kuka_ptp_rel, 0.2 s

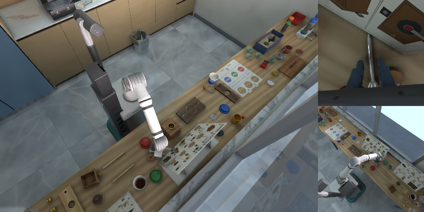R joints 105 33 88 -3 61 127, -102 -557 26, -4 4 -100, -77 -63 0, 26. Torso joints 301. Base. Camera -310 -801 1212, 32 38 -87, 77 -64 1

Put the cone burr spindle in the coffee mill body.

PTP_REL {A1 -0.01, A2 0.53, A3 0.73, A4 -0.03, A5 -1.26, A6 0.08}
